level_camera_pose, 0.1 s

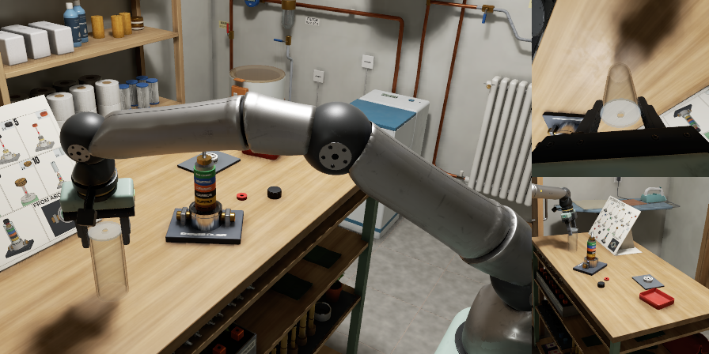R -266 531 776, -6 97 26, -98 -1 -19, 57. Camera 651, 1 46 89, 100 -3 0
R433633444494597526402499481057

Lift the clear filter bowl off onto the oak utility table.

R433633444495597526402499481074
